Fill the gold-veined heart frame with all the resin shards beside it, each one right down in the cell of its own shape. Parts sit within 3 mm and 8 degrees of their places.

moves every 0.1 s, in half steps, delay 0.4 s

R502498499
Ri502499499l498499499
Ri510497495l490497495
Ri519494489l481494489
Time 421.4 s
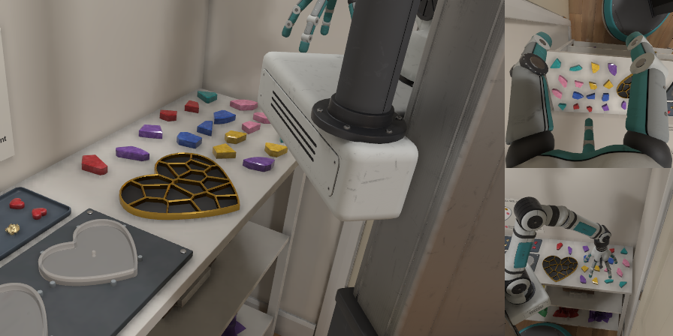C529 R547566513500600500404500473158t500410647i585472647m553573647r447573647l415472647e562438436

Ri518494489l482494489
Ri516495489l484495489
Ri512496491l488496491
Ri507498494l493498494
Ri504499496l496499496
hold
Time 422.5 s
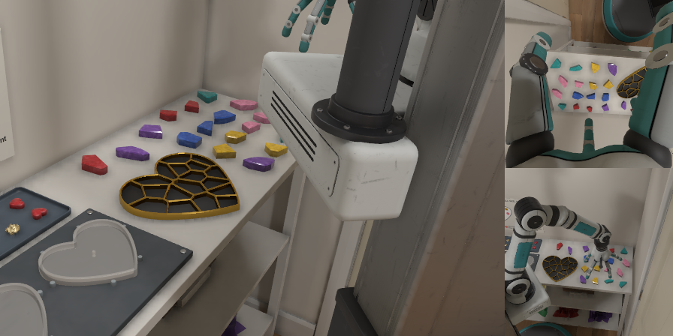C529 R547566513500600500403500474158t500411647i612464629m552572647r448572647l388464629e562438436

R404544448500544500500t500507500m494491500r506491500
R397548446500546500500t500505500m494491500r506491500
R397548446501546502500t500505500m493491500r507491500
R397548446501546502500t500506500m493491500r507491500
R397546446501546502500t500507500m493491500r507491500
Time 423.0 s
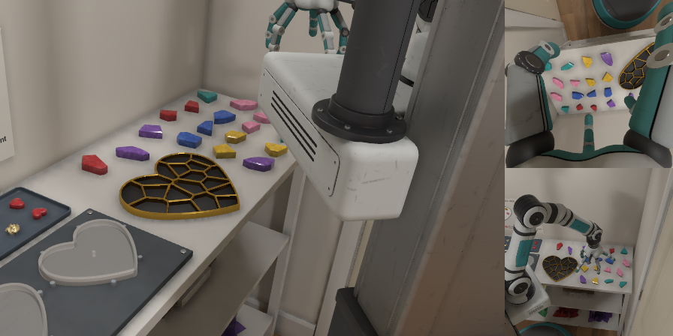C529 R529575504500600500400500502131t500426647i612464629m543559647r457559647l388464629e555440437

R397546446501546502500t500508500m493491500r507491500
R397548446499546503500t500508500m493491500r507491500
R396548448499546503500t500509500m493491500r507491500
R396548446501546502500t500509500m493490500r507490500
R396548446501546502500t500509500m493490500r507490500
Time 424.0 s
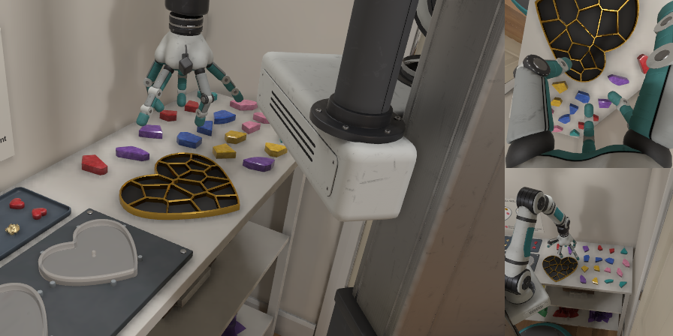C529 R472601475501600501437500578071t500449647i612464629m523532647r477532647l388464629e520456439

R403544450499544503500t500505498m496495498r504495498
R413538456499540503500t500512495i498500502m492490495r507490495l502500502
R433528466501532502500t500501500i501500500m499500500r501500500l499500500
R457518478501522502500t500500501m502503501r498503501
R480508489501512502500i501500500l499500500
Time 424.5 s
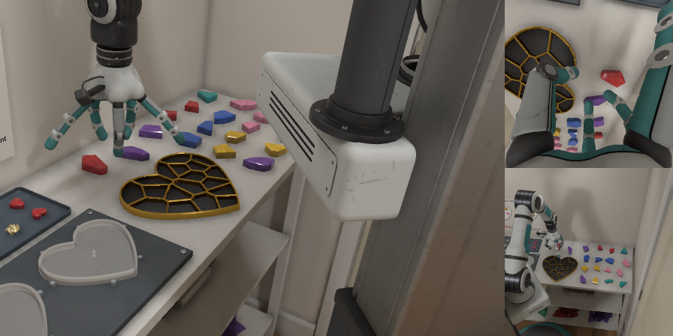C529 R445614461501600500475500597052t500464647i612464629m520527647r480527647l388464629e502471434

R494502495t500499501
Ri501500499
hold
hold
Ri502501498 B504497500
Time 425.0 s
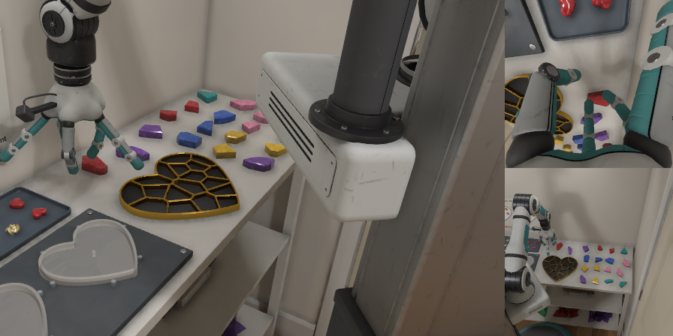C529 R434619455500600500492500600050t500466646i612463630m519526646r481526646l387464629e496479431

B512489500
Ri503501498 B524478499
Ri502502499 B534468499
R504498507 B540463499
Ri500501500 B541462499
Ri499499500 B537465499
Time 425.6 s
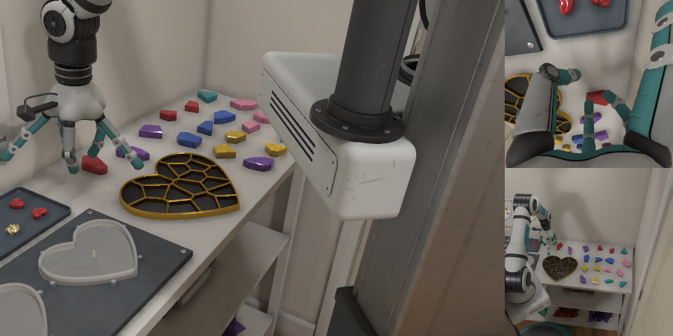C529 R436619459500600501492499600051t500466647i612463629m519527646r481527646l387464629e499478437

B530472499
B520482500
hold
hold
Ri500500501
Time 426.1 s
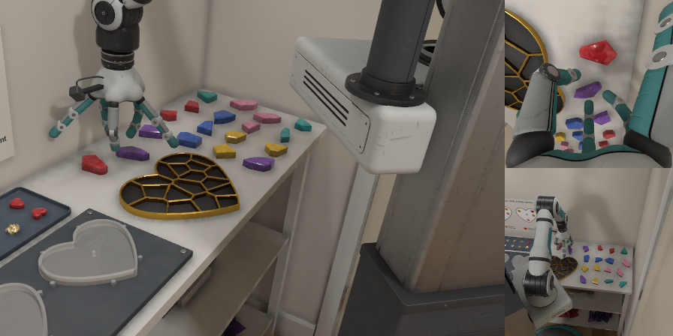C529 R449619485500600500493500600051t500466647i613464629m519527646r481527646l387464629e511479462

hold
hold
hold
hold
hold
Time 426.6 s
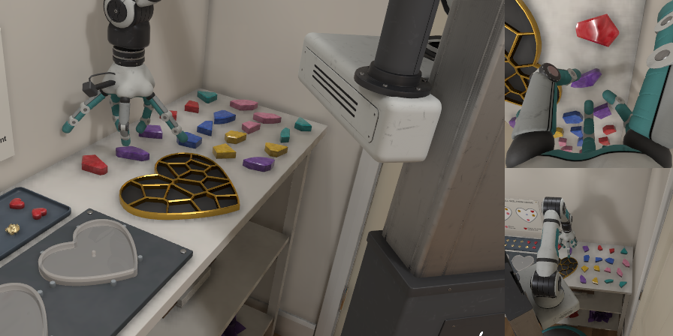C529 R450619488500600501493499600051t500466647i613463628m519527646r481527646l387464629e512479464

R506508500
R511520503
R511534503
R506542500
R504534499
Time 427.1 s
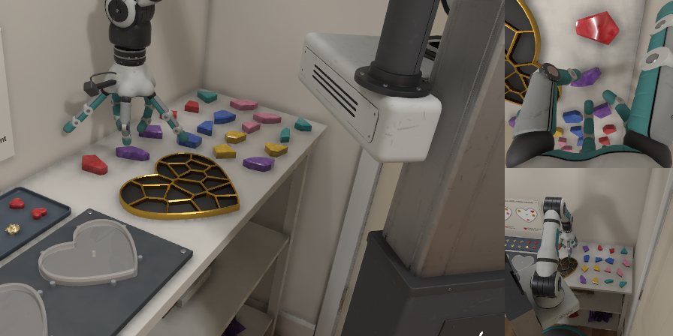C529 R451619489500600500493500600051t500466647i612463630m519527646r481527646l387464629e512479464

R503522497
R501508497
hold
R502498499
hold
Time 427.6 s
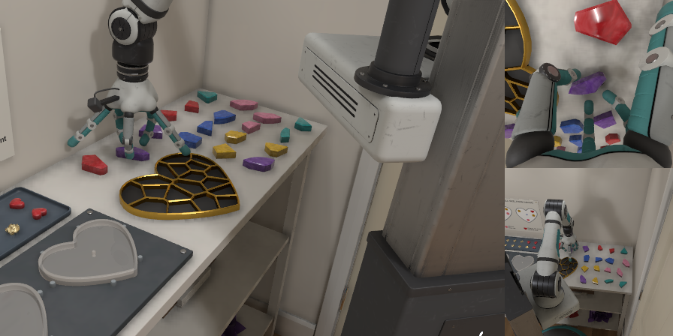C529 R452629489500600500493500600051t500466647i612463630m519527646r481527646l387464629e510485466

hold
hold
R504496499
R504494499
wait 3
Rt500504500m498498500r502498500
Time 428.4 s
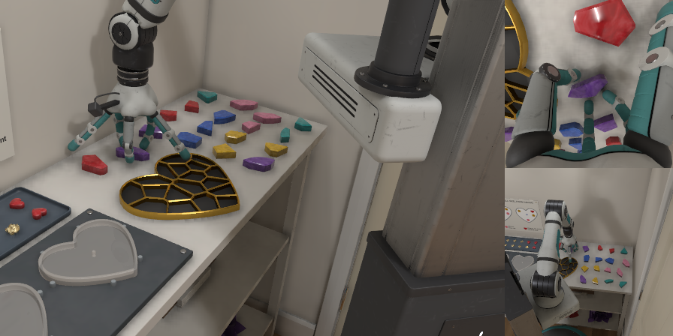C529 R452629489500600500493500600051t500466647i612463630m519527646r481527646l387464629e510485466

Rt500505500m498496500r502497500
Rt500505500m498496500r502496500
Rt500505500m498496500r502496500
Rt500505500m497497500r503496500
Rt500505500m497497500
Rt500505500m497497500r503497500
Rt500505500m497496500r503496500
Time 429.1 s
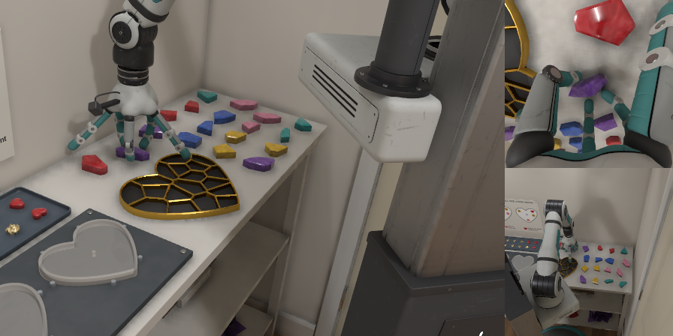C529 R452629489500600500493500600042t500471647i612463630m517523646r482524646l387464629e510485466

Rt500505500m497496500
Rt500505500m497496500r503496500
Rt500500499m501500500r503496500
Rm501500499r503496500
R503496497t500505498m498496498r501498499l501500501
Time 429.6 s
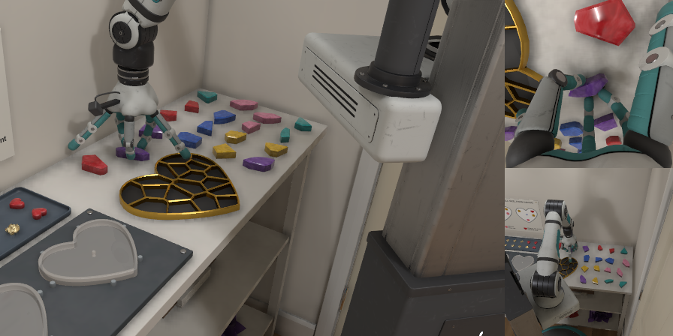C529 R452629489500600500493500600030t500479647i612463630m514519647r486519647l387464629e510485466

R503488497t500509497i497501502m496494498r501498498l504501504
R501474497500498500500t500507498i496501504m497496499r500499499l505501505
R505460496498488501500i496501504r501498498
R510454493498474501500i494502505m498495498r501497498l504501503
R517464488500452500500i496502503
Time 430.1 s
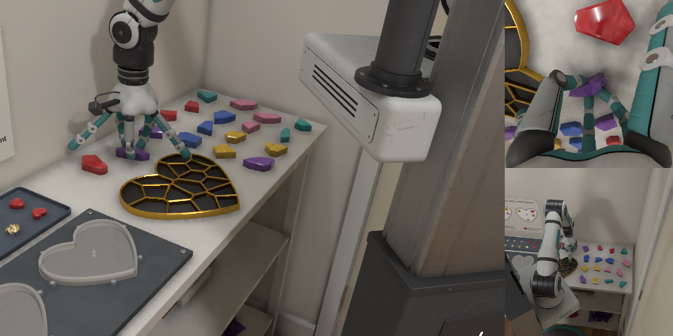C529 R452629489500600500493500600027t500479647i612463630m514519647r488516647l387464629e510484465

R522478483500430500500m497494497r502496498l501501501
R526490477500414500500t500506497i501500499
R532496474500406500500t500507497i502499498m497493497l499500499
R534498473500404500500i502499499r502496498l501500500
R534498473500404500500
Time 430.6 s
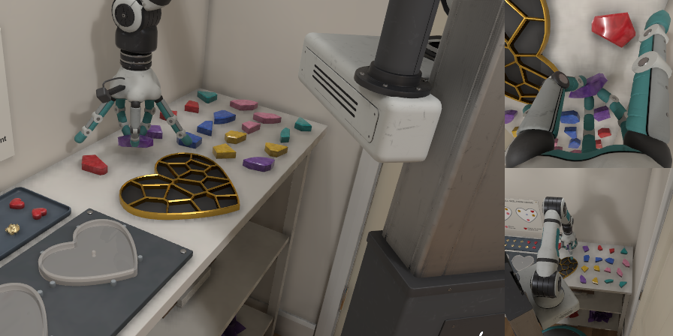C529 R455620487500600500466500594027t500480647i603467638m513519647r488517646l397466637e514476464

R532498474500404500500i502499498
R534498473500404500500
R534500473500402500500i498500501l496499497
R534502473500404500500i496501503
R530506476500410500500i495502503m497493497r501496498
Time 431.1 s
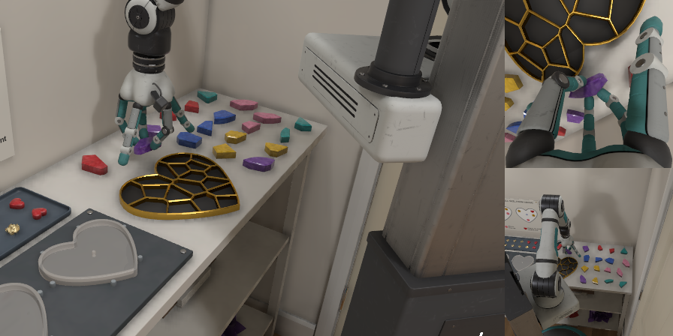C529 R463620481500600500406500535026t500480647i602467638m513519647r488517646l401468641e516471461

R525510480500420500500
R519510486500440500500i499501501
R512506490500462500500i498501501
R506500494500482500500
R505498496i499500500
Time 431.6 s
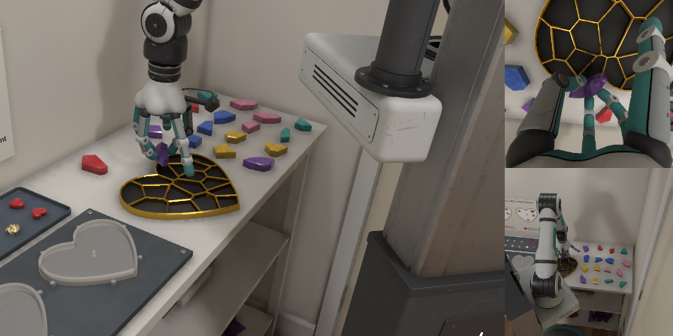C529 R471621474500600500413500451026t500480647i598468641m513518647r488517646l402468641e517469458

Ri499500500r501496499
Ri498500501
R500500500
R500506500500506500500
R500514500500510500500
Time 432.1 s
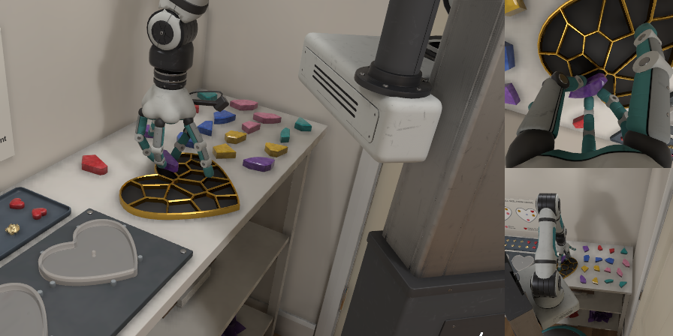C529 R473622472500600500427500431026t500480647i596469642m513518647r488517646l402468641e517469458

R502520499
R502522499
R502514499m498492496
hold
hold
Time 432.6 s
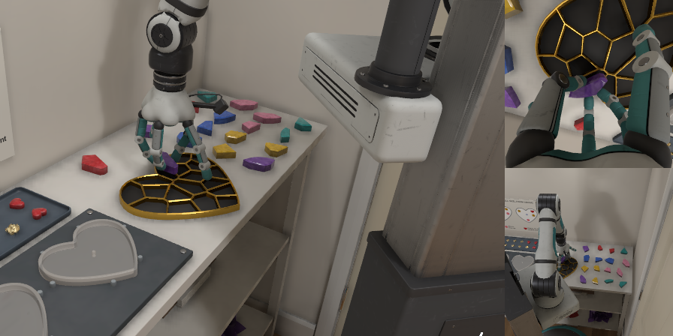C529 R472625473500600500424500435026t500480647i593469643m513518647r488517647l402468641e515471458

hold
R504500499500498500500t500503499m499496499r500498499l498499499
Rt500499500m500500501r500499500l499500500
R504500499502498499500m500501500r500501500
Rm501501500r499501500
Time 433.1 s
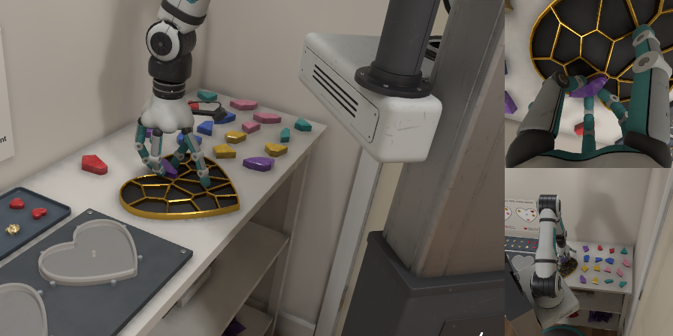C529 R472627472500600500424500435026t500480647i593469643m514518646r488517646l402468641e514472459

Rt500500499r499501500
Rt500499499i501500499m502502500r499502500l498499499
Rt500495499i502499499m505505500r497504500l497499498
Rt500491500i511497493m508509501r495507500l493498495
Rt500489500i513496492m511513501r494509500l493498495
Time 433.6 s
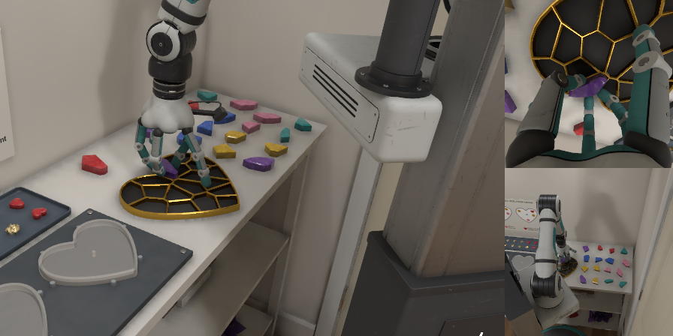C529 R472627472500600500425500434028t500478648i593469643m513519646r487517647l403469642e514472458

R502496499t500489500i513496491m507510500r493510500l489496491
R504488501500502500500i510497492r495507500l492497493
R508478506500506500500m500501500l493497494
R524466522501520502500i504499496
R542460541501536502500l497499497
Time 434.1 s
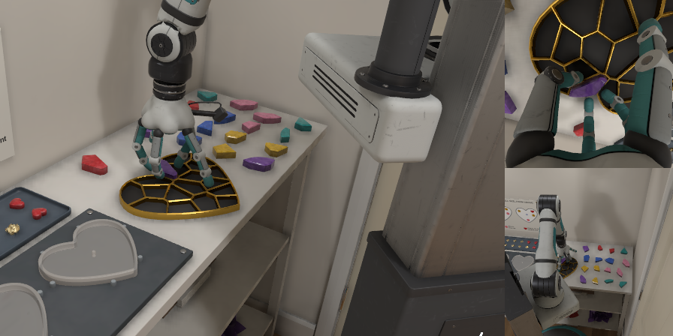C529 R472627472500600500425500434049t500468647i604466637m521528647r482525646l396467637e514472458

R566470563498552501500i504499496m499499500
R584484581498566501500
R593494593500574500500
R597496598500574500500l497499497
R599498597499574498500
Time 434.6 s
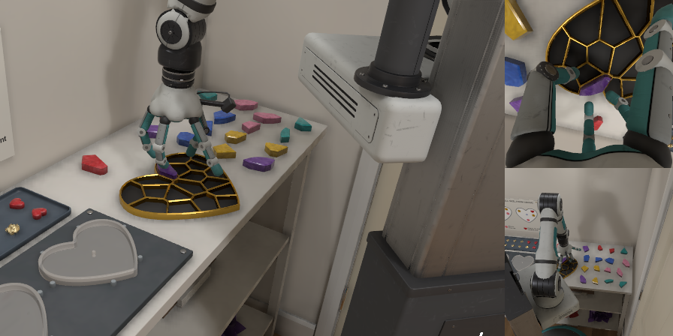C529 R478620479499600500414500450059t500463647i609465632m523531646r478530647l389464631e522465463

R599498597501576497500
R599500597502576499500
R597500598502574499500
R597498598500574500500
R597498598499574498500
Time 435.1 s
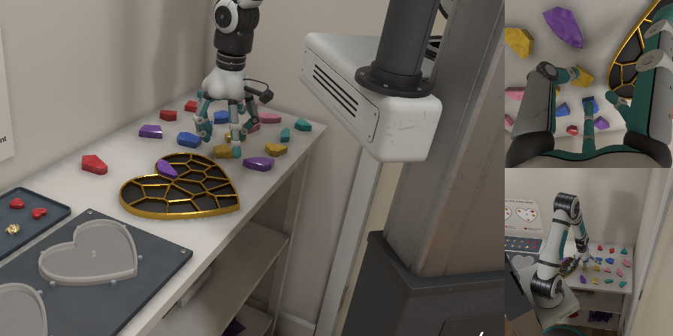C529 R503619504499600499401499515059t500463647i610464632m522531646r478530647l388464630e536463481

R599502597501574497500
R597506596501574497500
R587508586502570499500
R573510574502560499500
R551508551502544499500
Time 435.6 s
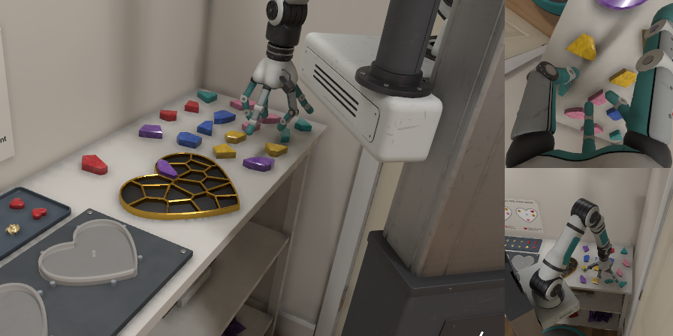C529 R529620531499600499435500576059t500463647i610464632m522531646r478530647l388464630e553465496

R532506530500526500500
R514500512502512499500
hold
hold
hold
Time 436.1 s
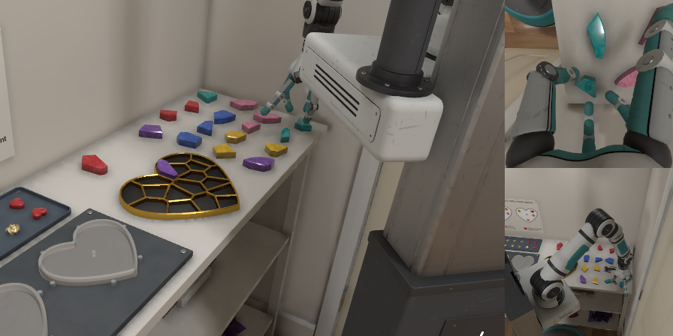C529 R548622550499600500483500598059t500463647i610465632m522531646r478530647l388464630e563470505

R498516501499498498500t500503500i503499497m499499500r501498500l499500499
R498530501t500505500m497496500r503496500
R498534501499498498500t500505500
R500526500t500505500m497496500r503496500
R501514497t500505500m497496500r503496500
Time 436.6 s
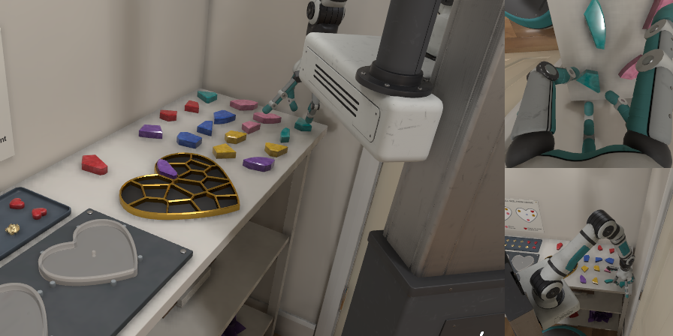C529 R549622551499600500486499599059t500463647i610464632m522531646r478530647l388464630e563471505

Rt500505500m497496500r503496500
Rt500505500m497496500r503496500
R502498499t500505500m497496500r503496500
Rt500505500m497496500r503496500
Rt500501500m497496500r503496500
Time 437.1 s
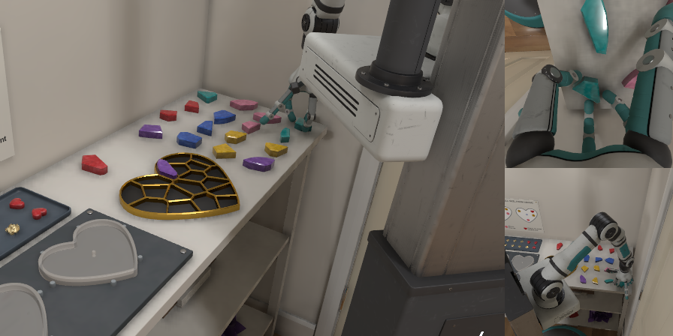C529 R548630552501600500484500599045t500471647i611464631m518525646r482525647l389464631e562476508

Rt500503498i502499498m499498499r501498499
R502490499t500507496i499500501m497496497r503496497l501500501
R501478497i496501503l504501503
R496462489501504502500i494502505r504496498l506502505
R489456476501512502500t500506498i494502505l506502505
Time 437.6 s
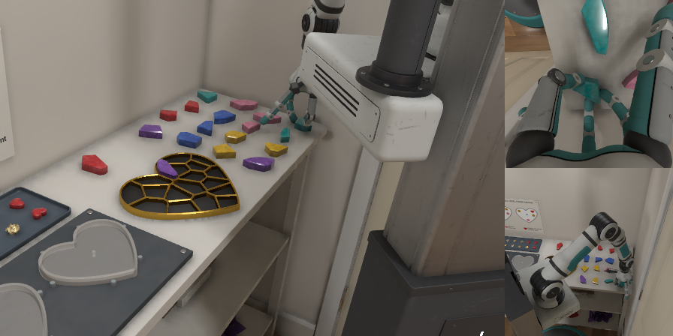C529 R548629552501600500484500599036t500474647i611464631m516521647r485521647l389464631e562476508

R475464451500524500500i494502505l506502505
R459480427500534500500m496495498l505502504
R443492404501542502500i498501501l502501502
R435496392501546502500
R433498385498548501500
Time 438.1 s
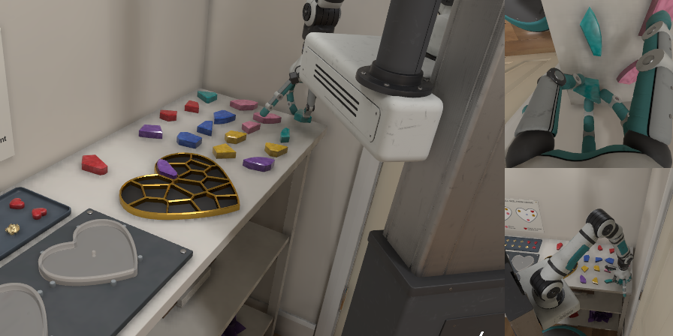C529 R545621546500600500494500600035t500476646i604466637m516522646r485521647l396466637e561468502

R433498385498550501500
R433498385499550503500
R432498383499550503500
R432500383498550501500
R431500385500548500500
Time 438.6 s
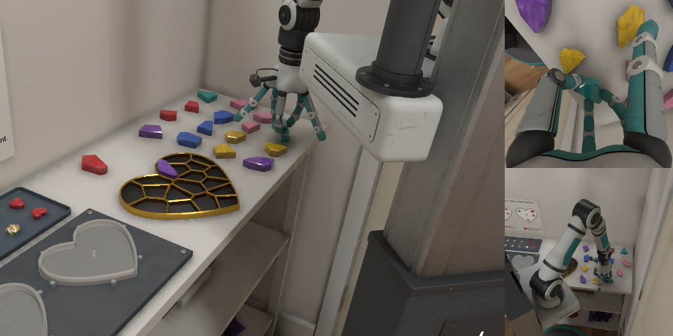C529 R528620518500600501535499594035t500476646i598469641m516522646r485521647l399468639e547462490

R431500385500548500500
R431502385499550503500
R438508395499548503500
R450512411499542503500
R464510436499530503500
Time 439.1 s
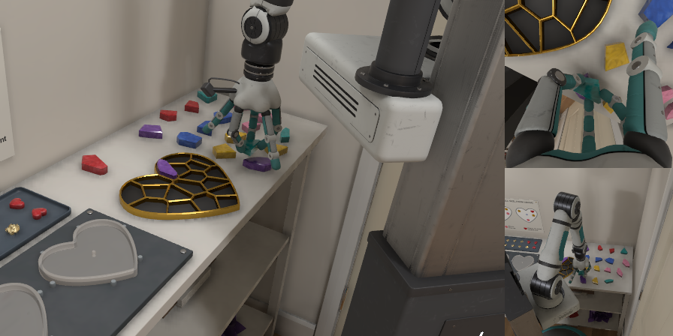C529 R509621487501600501573499569035t500476646i598469642m516522646r485521647l399468639e532460471

R477504461498518501500
R490502482498508501500
hold
hold
hold
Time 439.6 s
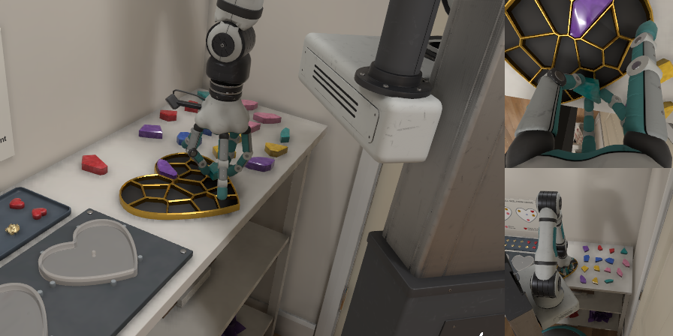C529 R497623467500600501591500542035t500476646i598469642m516522646r485521647l399468639e522462458

hold
R500504500500502500500
R498512501
R498518501500502500500
R500518500i504498497m495496498r505496498
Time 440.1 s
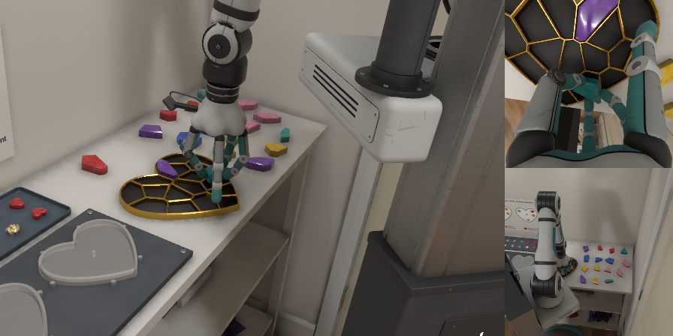C529 R497623466500600500591500541035t500476646i598469642m516522646r485521647l399468639e522462457

hold
hold
hold
Rt500504499i503499498m496496498r503497498
Rt500501499i501500500m499499499r501499499l499500500
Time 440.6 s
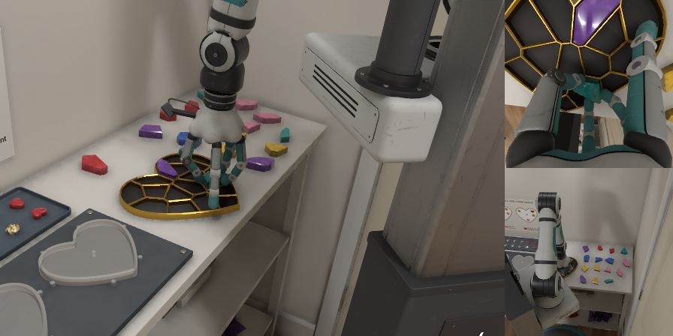C529 R496627466500600500592500539035t500476646i598468641m516522647r485521647l399468639e519465458

Rt500499500i499500500m500501500r500501500
R504498499i499500501r500501500
Rt500499500i499500501m500501500r499501500
Ri501500500m501501500r499501500l501500501
R502496499t500497500i499500501m502503500r498503500
R500494500t500493500i504499497m504505500r496505500l497499497
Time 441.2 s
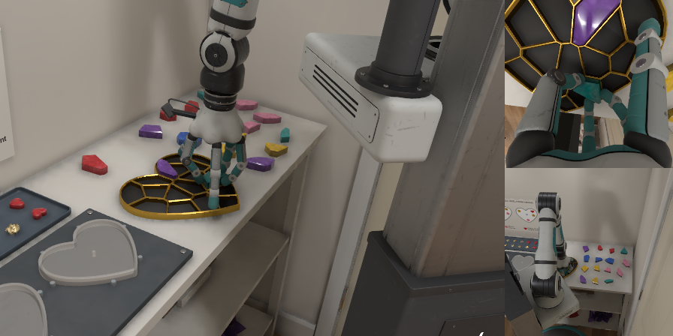C529 R496627466500600500592500539037t500475647i598468641m517523647r485521647l399468639e519465458

R498488501500496500500t500490500i507498495m505507500r495507500l493497494
R491480499500492500500t500491500i512497491l495498496
R468470497500476500500i510497492m502503500r497504500l489496491
R439464498500458500500i505498496
R405470498500438500500i504499497l493498494
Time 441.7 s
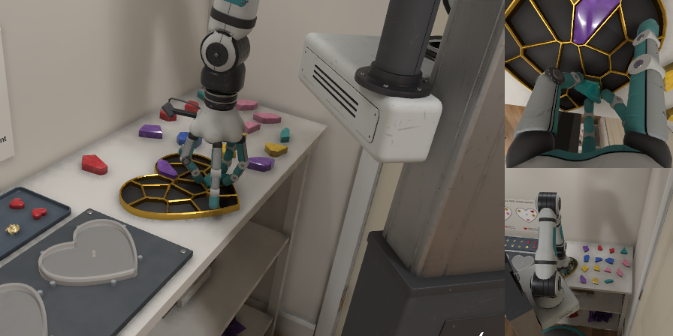C529 R496626466500600500592500540046t500470647i599468641m519526647r482525647l399468639e520465458

R380484497500424500500i504499497
R367496497500416500500l497499497
R365502496500416500500i504499496l498499498
R375506497498420501500
R394510497499428503500i502499498
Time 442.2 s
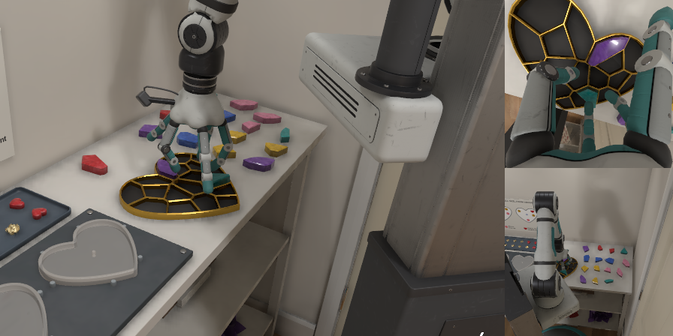C529 R480619466500600500571500571059t500463647i608465633m522530647r478530647l389464631e519465454

R426510498499448503500
R456506499501468502500
R481500500501484502500
hold
hold
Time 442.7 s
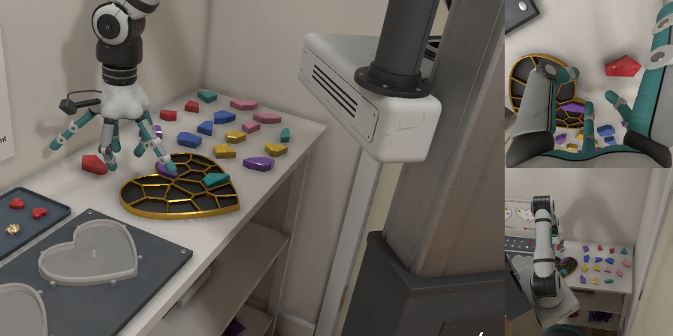C529 R447621465501600500507500600059t500463647i613464629m522530647r478530647l387463629e508479452

hold
R502510499
R502522499501502502500
R502522499
R504514499
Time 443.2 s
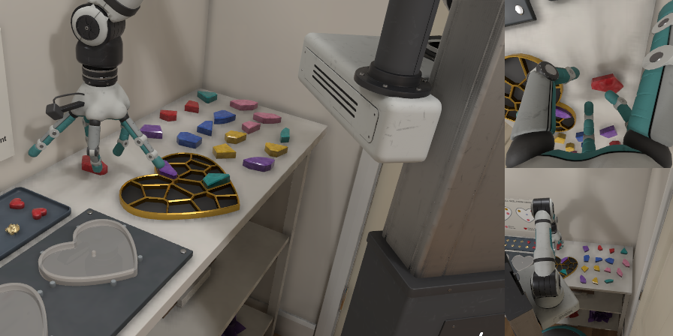C529 R443622465500600500496500600059t500463647i613463629m522530647r478530647l387463629e507481451

R510506497
R519502492
R531502486
R542502481
R547502477
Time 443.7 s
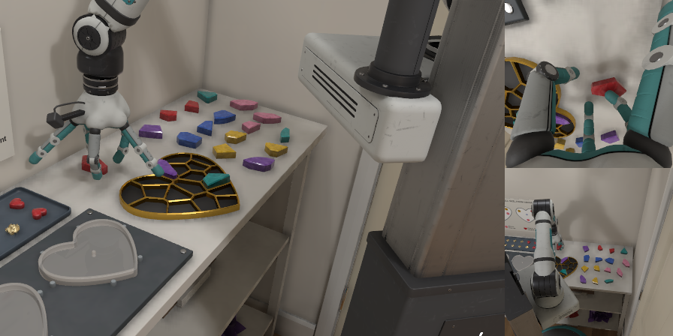C529 R443626465499600500497500600058t500463647i613463629m522530646r478530647l387463629e506483452

R547502477m499500500
R538502482
R526500490
R515494495m498500501
R506488498
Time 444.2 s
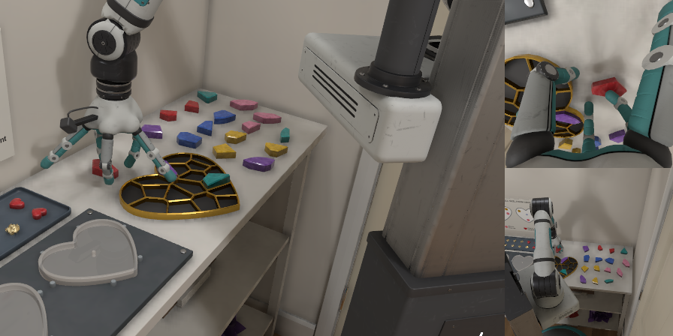C529 R451626461499600501497499600059t500463647i613463629m523530646r478530647l387463629e508478450

R496484508499502498500m499500500
R486484517500506500500m501500500
R475484529500512500500
R466484538500516500500m501500500
R469488535500514500500
